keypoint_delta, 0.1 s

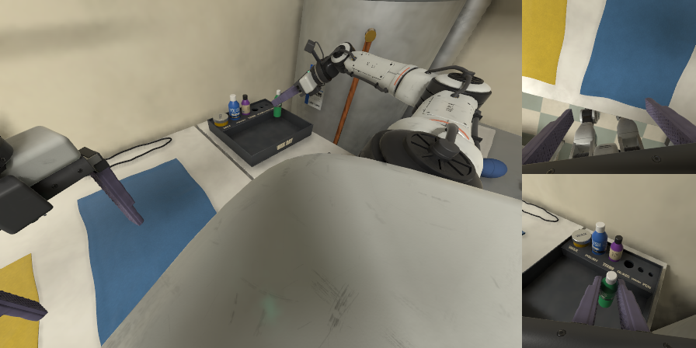R 63 339 722, -68 65 35, 47 0 88, 27. L -235 274 112, 0 100 0, 46 0 89, 128. Base. Head -63 45. Camera 475, 0 71 70, 100 0 0

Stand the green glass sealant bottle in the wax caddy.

R459499531524500551505500500 L500500500 B500500500
